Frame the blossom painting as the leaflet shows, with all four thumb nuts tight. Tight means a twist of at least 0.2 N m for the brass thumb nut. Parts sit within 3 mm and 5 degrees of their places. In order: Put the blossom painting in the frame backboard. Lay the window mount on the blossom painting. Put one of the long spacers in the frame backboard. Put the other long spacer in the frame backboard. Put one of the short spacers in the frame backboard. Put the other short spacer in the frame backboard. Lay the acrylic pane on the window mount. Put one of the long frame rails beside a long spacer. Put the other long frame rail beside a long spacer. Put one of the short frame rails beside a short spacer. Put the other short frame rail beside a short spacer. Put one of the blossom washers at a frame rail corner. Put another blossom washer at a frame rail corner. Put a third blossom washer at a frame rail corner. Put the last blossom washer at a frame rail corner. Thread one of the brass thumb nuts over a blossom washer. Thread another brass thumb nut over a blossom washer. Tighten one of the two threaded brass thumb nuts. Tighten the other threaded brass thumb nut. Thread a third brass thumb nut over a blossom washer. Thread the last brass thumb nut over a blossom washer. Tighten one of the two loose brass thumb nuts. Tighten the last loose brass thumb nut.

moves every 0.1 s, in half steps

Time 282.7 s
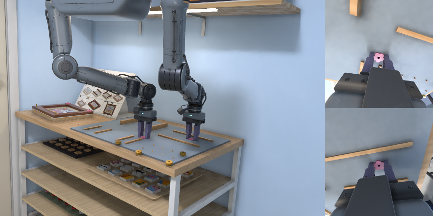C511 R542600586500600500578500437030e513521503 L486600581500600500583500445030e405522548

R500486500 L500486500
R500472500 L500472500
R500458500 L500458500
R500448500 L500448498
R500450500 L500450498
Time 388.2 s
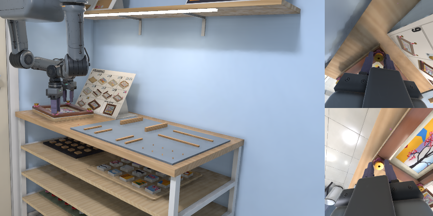C511 R362590641501600500500500600033e410520572 L352590724500600500600500492033e318521641

R500500502500398500500 L500500500500398502500
R500500500500400500500e519486551 L502500498498398502500
R500500498498400500500 L502500500500400500500
R500500502498398500500 L502498502500400500500
R500500500498398500500 L498500500500398500500
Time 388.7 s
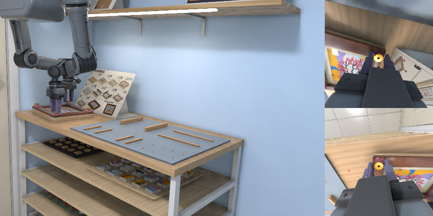C511 R362590641501600501412500547033e416516586 L352590724500600500554500584033e323521643

R500500500498398500500 L500500500500398500500
R500500500498400500500 L500500500500398502500
R500500500498400500500e523476542 L500500500498398502500
R500500500500422502500 L500500500500422500500
R500500500500462502500 L500500498500464500500
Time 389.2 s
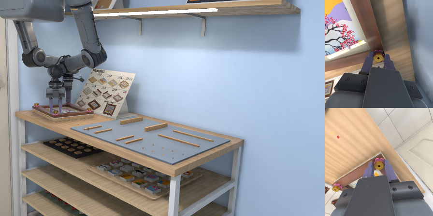C511 R362590641500600500409501459033e422510598 L352590724501600500466500594033e333519646

hold
hold
hold
hold
R500500500500502500467 L500500500500500500467
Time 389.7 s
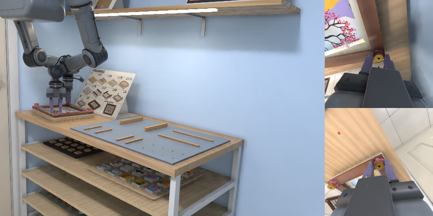C511 R362590641500600500410500455033e423510599 L352590724500600500463500593033e333519646

hold
R500500500500500500500
hold
hold
hold
